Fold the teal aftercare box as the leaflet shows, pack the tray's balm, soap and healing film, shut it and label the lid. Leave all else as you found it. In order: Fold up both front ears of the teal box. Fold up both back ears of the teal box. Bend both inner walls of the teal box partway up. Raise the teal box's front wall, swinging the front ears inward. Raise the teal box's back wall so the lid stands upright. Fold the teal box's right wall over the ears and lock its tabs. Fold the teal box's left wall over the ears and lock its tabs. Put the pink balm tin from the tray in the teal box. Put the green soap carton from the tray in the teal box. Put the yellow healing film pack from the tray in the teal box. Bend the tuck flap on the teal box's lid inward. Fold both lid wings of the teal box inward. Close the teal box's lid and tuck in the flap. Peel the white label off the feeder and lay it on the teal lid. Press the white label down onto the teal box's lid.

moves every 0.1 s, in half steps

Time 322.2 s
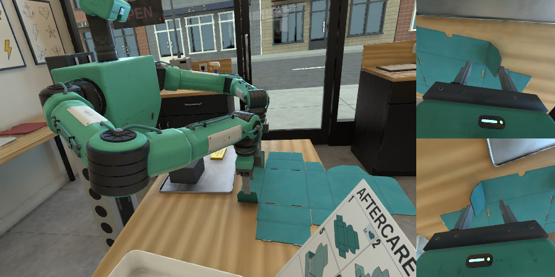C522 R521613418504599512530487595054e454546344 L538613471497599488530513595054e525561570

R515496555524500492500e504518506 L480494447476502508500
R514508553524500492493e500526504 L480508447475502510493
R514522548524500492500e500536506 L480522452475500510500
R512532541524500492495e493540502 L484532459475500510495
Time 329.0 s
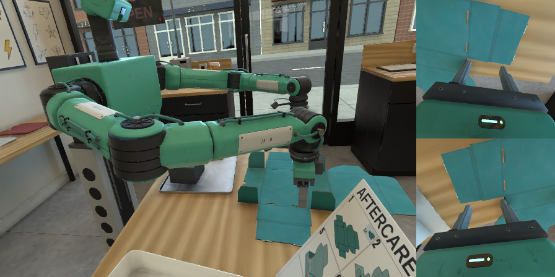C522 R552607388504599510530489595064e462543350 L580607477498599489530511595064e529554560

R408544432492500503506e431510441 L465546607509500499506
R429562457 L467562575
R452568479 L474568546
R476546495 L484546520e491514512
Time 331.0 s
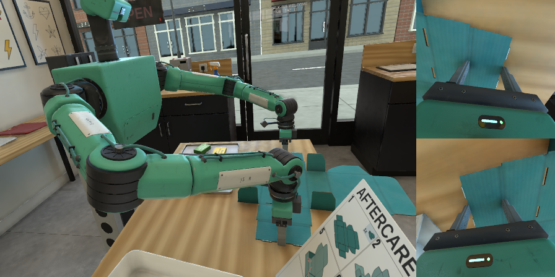C522 R537630380501600505530495595071e452552343 L573630492498600495530506595071e523564573

R500490506 L494490493
R501480509 L495480492
R502470511 L494468489
R502462518e509482504 L493462484
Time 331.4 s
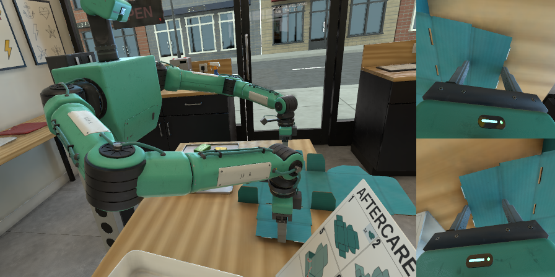C522 R537627381502600505531495595072e451551342 L572626491498600495529505595072e524563573

R505458526e514482508 L490458477
R509456533e519486512 L487458467
R513458544e522486515 L484458457
R516462553 L482462448
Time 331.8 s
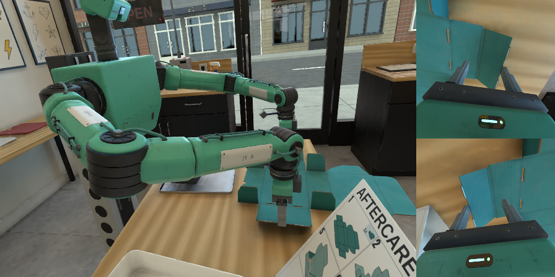C522 R538617386501600504531496595072e454546344 L571617486499600496529505595072e525559570

R519472563 L477472438
R520484565 L476484435e512500458
R517498560 L478498440e511500459
R512508546 L482508457
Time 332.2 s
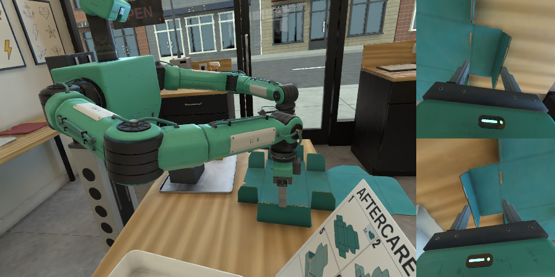C522 R542613398502600504531495595070e460544349 L567612474499600495530505595070e528557562

R501510509 L496510494
R489512472 L507512531
R481520450e470508473 L515520551
R482522448504498500500e471508476 L515524551
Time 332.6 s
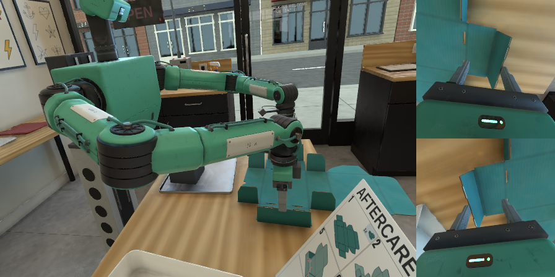C522 R540614391502600504530495595070e458545347 L569614481499600495530505595071e528557565

R488490470e482498485 L509502531
R499452497504496500500e496480494 L498470510
R508438529501474498500 L481440499497500497500
R510456553499450497504 L462436498498500493497
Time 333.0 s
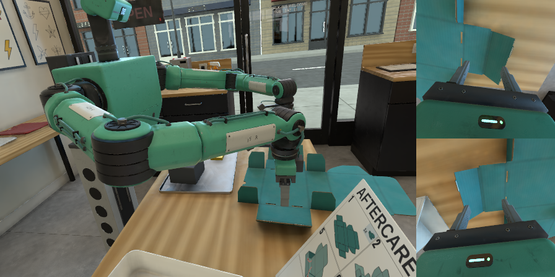C522 R541606393501600506517494598070e457541345 L567607483500600494530506595069e527555570

R516482570499434497500 L444454496497500490500
R522502575496426499509 L429480494498500489492
R524514576496424499500e557506558 L423494494499500487500
R524518576496424499505e552502559 L421496493499500485493
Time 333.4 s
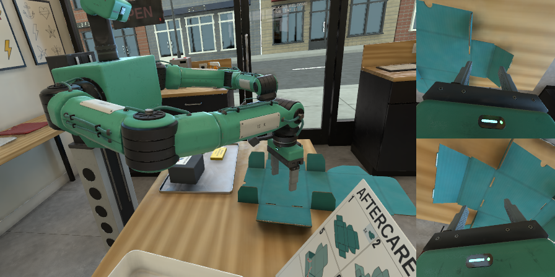C522 R546607409499600504464496593085e466542355 L553603481509599493531504595052e525554575

R523524569497424497500 L422498491499498485500
R522534564497422497505 L421504487499500487493
R523544558496422499500 L427518485499500487500e501508492
R524550554496426499510 L432532482499500487487e501516485
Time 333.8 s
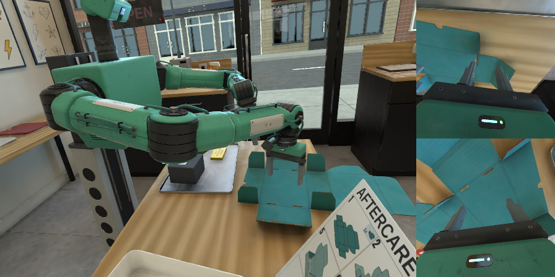C522 R551615422499600501420498559099e475545366 L538605479520598492530501595035e524555576

R522548549499432497500 L441534481499500487500
R517538539499444497500 L454530485500500489500
R507522520499468497500 L474518490
R500506506
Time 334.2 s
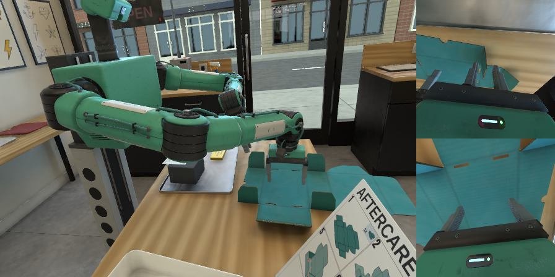C522 R554622429499600500405499531100e479549375 L530611476526596492530500595032e525560572

R498498499
R498496499500500500500
L498498499
hold
hold
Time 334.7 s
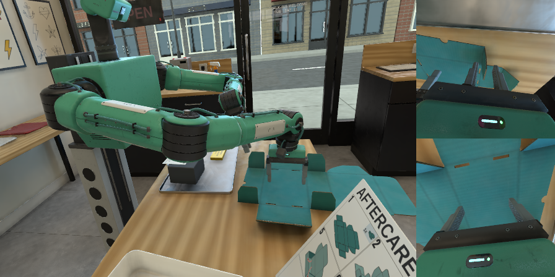C522 R554622429499600500405500530100e479549375 L530611476526596492530500595032e525560572

hold
R499524497 L505526498
R501548496501500498500 L511554494498500499497
R501558496e501530513 L513562494
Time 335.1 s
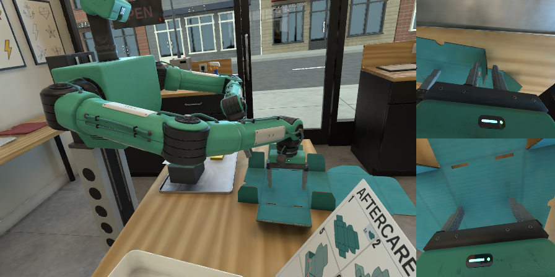C522 R554629429500600500405500530100e479552376 L532618475526596491530500595029e524562572

R499548497e505520515 L511550494500500500481
R496528499e503514510 L505530491
Re500516506 L502516490
hold
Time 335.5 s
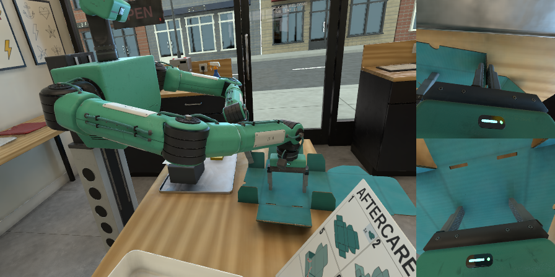C522 R555630428500600500405500530100e480553377 L533624474526596492530500595010e523566570

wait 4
L501498498
L501498496
hold
L501500498
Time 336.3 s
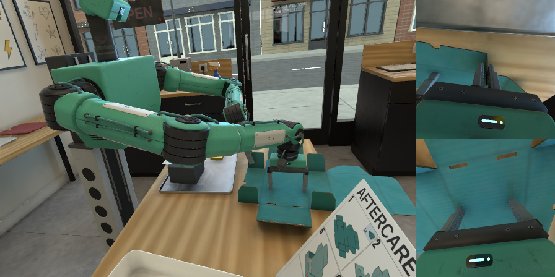C522 R555630428500600500405500530100e480553377 L533624473526596492530500595010e523566570

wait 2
L500500500500500500497
hold
L500500500500500500497
hold
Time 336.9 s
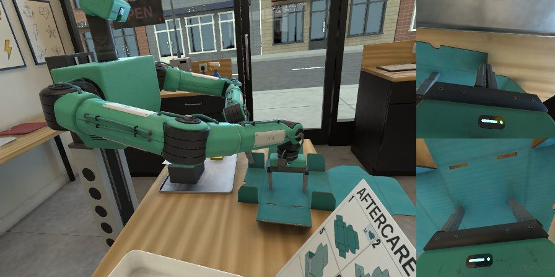C522 R555630428500600500405500530100e480553377 L533624473526596491530500595002e523566570

hold
hold
L505494498
L511488494500500500506
L521478489
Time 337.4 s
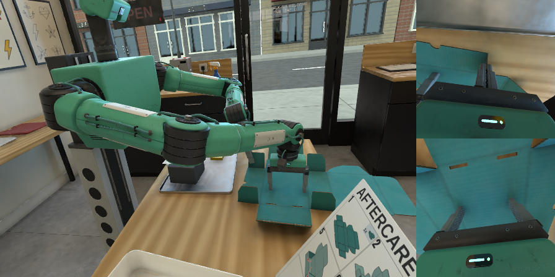C522 R555630428500600500405500530100e480553377 L533624473524597492530500595002e524566570

L534470485
L541470482498500495506
L549472478e510480485
L552480477499498497500e512482481
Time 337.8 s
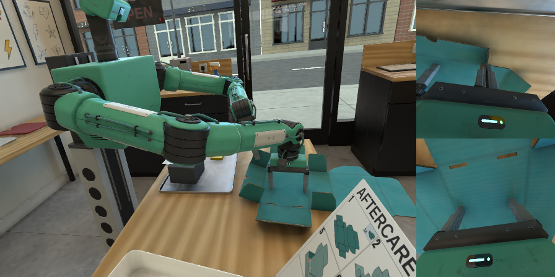C522 R555630428500600500405500531099e480553378 L539620472525597492531500595003e525563567

L554490478499498502500
L551502479505498515500
L550512481512496537500
L543520484518496554500
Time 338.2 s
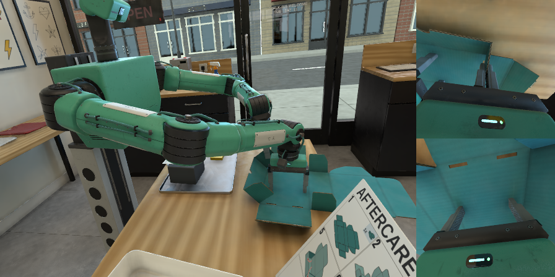C522 R555630428500600500405500531099e480554378 L550618468510599497531500595003e528561560

L535528488520498559500
L523528490519498550500
L512526492513498533500
R494500500 L502522494507500516500
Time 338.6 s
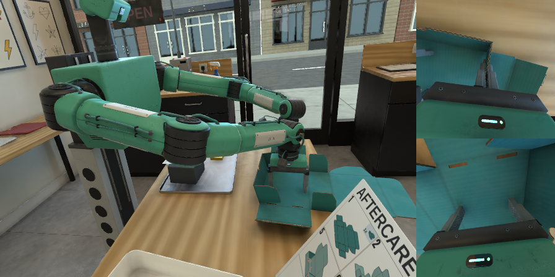C522 R555630428500600500405500531099e480553377 L556621466473596508530500595003e530563545

R493456502
R496408500
R496378499e501440485 L491510501
R462400511500498500496e489448472
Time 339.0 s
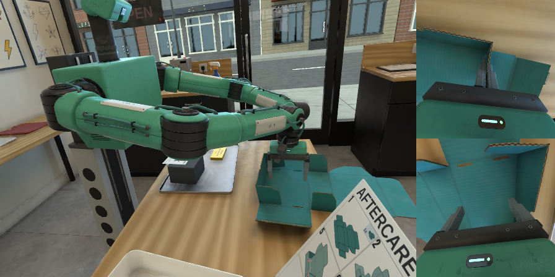C522 R554615428500600500405500530100e479546374 L556622466471595509530500595003e530563543

R405440530e474466451
R395500533500500500496e475496458
R440556517
R490590503502500505496
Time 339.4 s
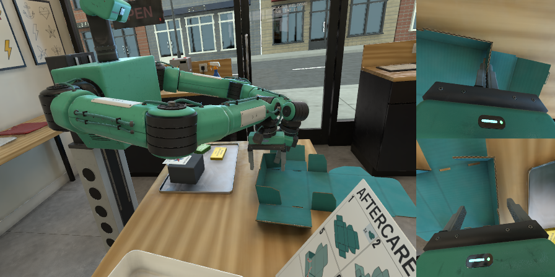C522 R539613433501600500405501530092e475543366 L556622466471595509530500595003e530563543

R515598495503500510500
R517586494503500510496 L497504503
R510564497502500507500 L498496506498500493500
R503536499501500503496 L513482501496500488527
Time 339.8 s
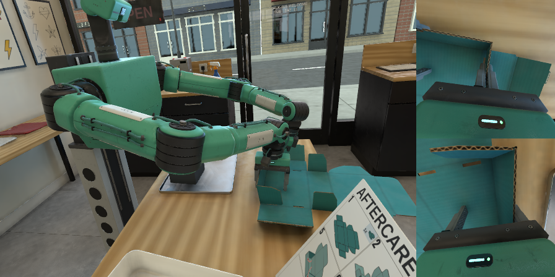C522 R542630432495600502405495530085e476554371 L556622466472596509530500595003e530563544

R498522499 L538464491495500485500e508472490
R494520498500500504496 L569448477495500481500
R494520498 L589444468494500476500
R492520499502500507496 L602452464491500473500
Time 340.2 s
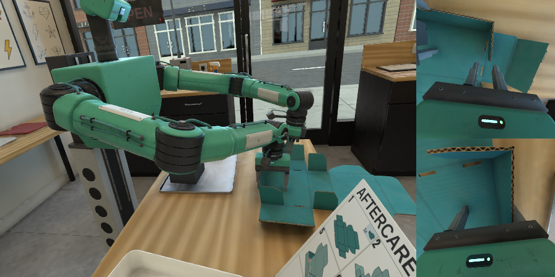C522 R543630432498600501405498530078e476554371 L568613462485599505530500595030e531556541

L609472463489500472500
R491518501503500508496 L605492466490500475500e501478441
L596504468494500476503e497488437
L567504477496500483500e493498450
